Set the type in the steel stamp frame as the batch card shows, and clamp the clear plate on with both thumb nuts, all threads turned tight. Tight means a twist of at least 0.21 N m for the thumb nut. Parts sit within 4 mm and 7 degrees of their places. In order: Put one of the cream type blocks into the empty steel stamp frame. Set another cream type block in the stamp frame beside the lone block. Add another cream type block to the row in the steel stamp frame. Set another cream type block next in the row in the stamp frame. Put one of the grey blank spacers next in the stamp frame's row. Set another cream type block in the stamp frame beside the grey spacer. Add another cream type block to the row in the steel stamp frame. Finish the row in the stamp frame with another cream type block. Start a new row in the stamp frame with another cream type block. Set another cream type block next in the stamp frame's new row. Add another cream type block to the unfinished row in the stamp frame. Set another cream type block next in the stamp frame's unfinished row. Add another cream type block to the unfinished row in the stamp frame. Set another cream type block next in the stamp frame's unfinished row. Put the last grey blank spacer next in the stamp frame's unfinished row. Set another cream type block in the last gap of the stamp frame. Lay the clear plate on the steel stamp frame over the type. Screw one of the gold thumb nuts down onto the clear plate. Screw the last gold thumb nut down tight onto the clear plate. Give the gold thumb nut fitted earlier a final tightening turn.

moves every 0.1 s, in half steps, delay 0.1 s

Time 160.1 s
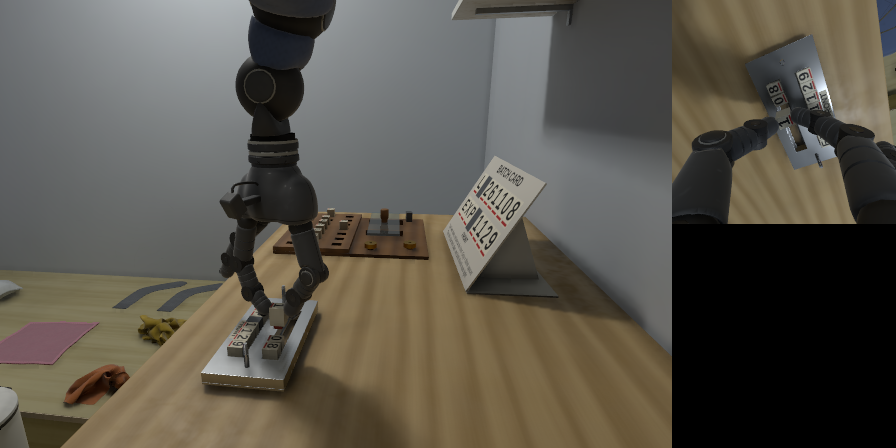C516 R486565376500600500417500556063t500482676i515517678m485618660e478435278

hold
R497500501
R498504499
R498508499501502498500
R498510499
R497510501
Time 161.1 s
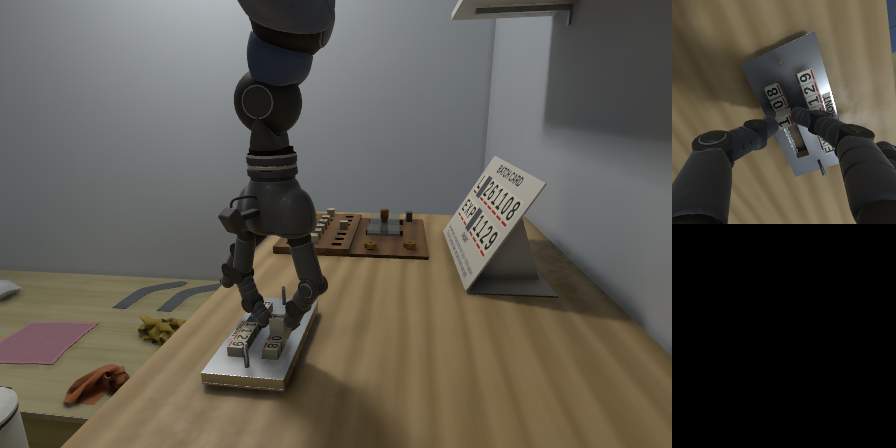C516 R486570376501600501418501557063t500482676i515517678m485618660e479435279

R500508500
R500508500
R498508499e500510504
R497506497e497510501
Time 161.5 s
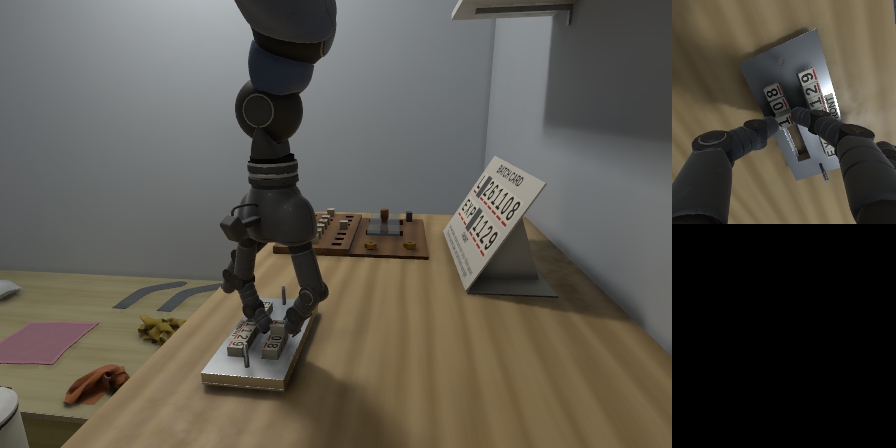C516 R486572376501600500418501557063t500482676i515517678m485618660e480436279

R496504494
R496500494
hold
hold
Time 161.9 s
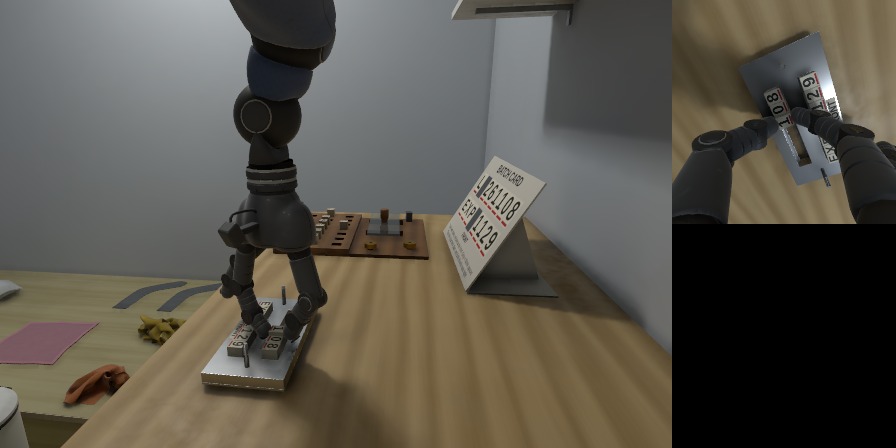C516 R486573375501600501418501557063t500482676i515517678m485618660e479436278

hold
Rt500490500i500504500
Rt500491499i500505500
Rt500492498i500507500
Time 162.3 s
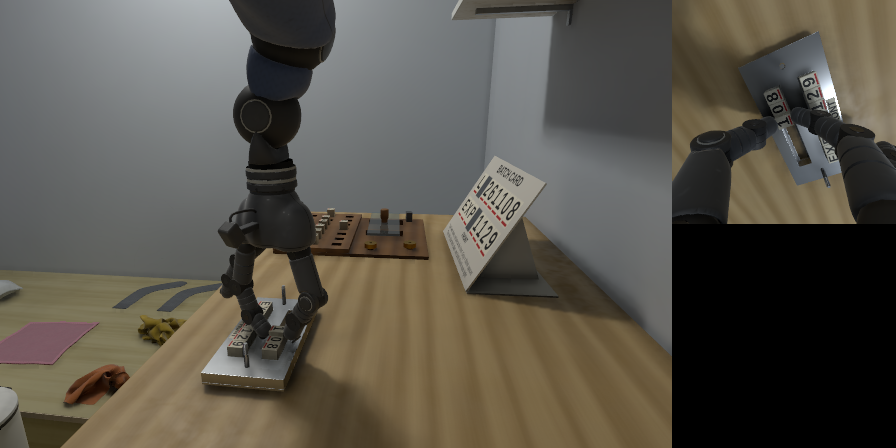C516 R486573375501600501418500557070t500476676i515519677m485618660e479436278

Rt500496500i500503501
Rt500501501i500500501
Ri500498500
Rt500503501
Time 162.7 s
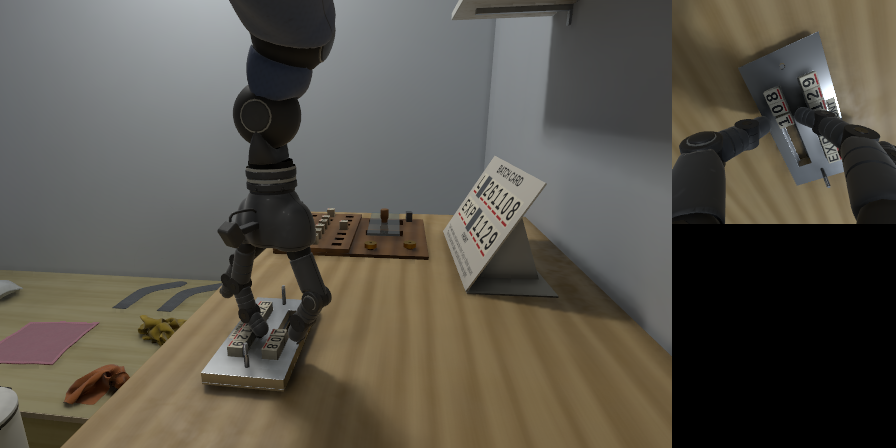C516 R486573375501600501418500557073t500474676i515522678m485618660e479436278

hold
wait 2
R499474502
R498452510e499488497
R495450543e523494529
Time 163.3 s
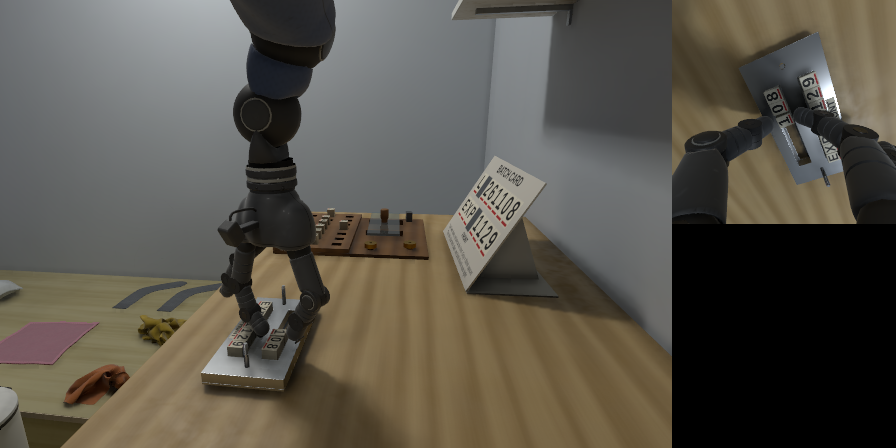C516 R486570375501600501418500557071t500476677i515521678m485618660e478435278

R495462580499498502500e551502566
R497478602e567504594
R499492610498498499500e571504611
R496498611498498499500e570498619
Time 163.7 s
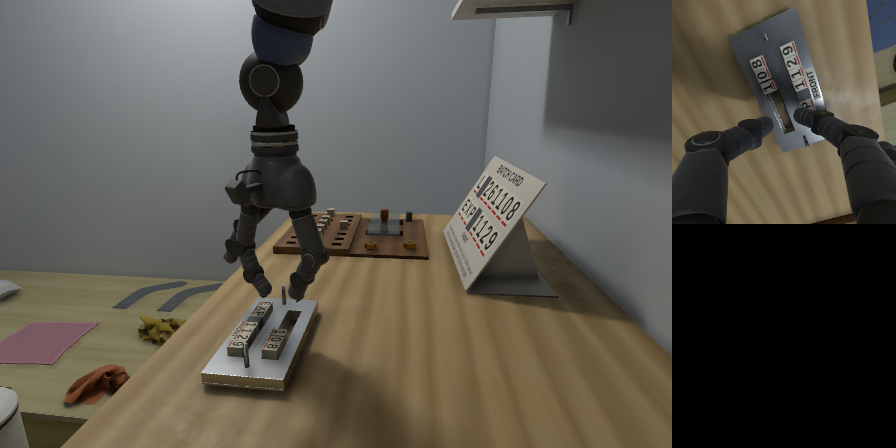C516 R486563392501600501417500556071t500476677i515521678m485618660e491435295

R494496610e563494621
R495496608e555490620
R494496605500498500500e548488616
R494496605e541486616
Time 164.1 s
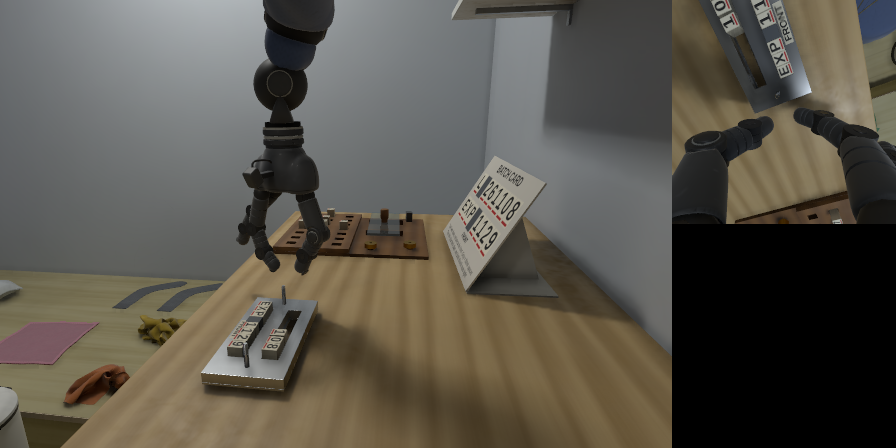C516 R485563415501600500417501555071t500476677i515521678m485618660e503433321

R496496606
R496498604502498501500
R496496606
R496496604
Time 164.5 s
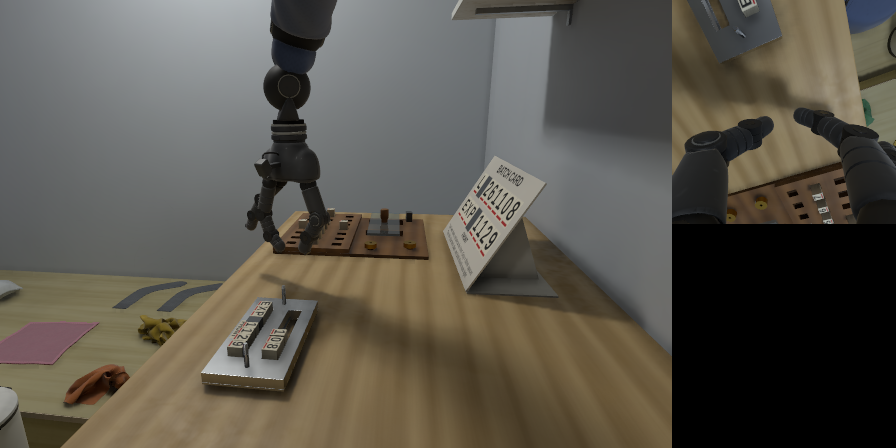C516 R485564438500600500416500554071t500476677i515521678m485618660e510429347

R495496604500498500500
R495496604
R494496605
R496496606503498499500
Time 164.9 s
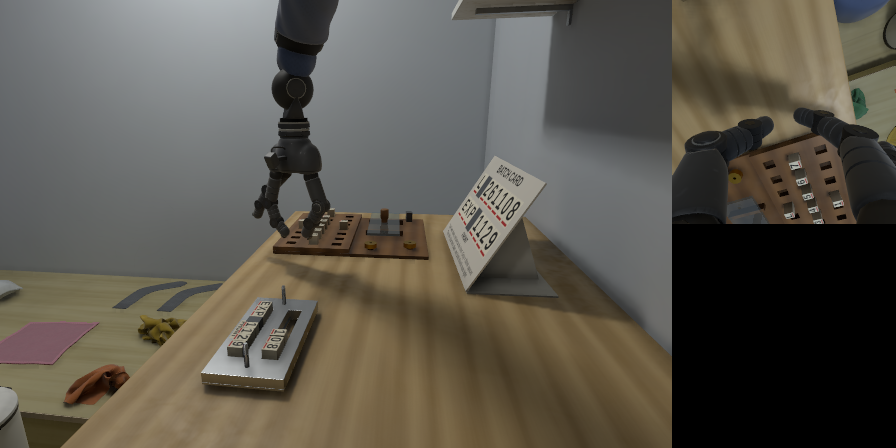C516 R484564460500600499415500553071t500476677i515521678m485618660e511426372

R496496606
R496496604500498500500e487494607
R496496606
R496496606
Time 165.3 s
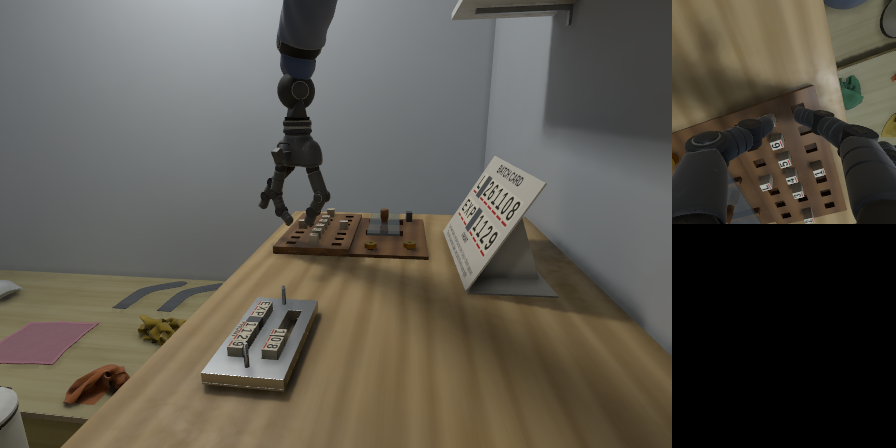C516 R484563483499600499415500552071t500476677i515521678m485618660e509425395

R495496602501498498500
R497498594
R495502580e474500580
R495510554
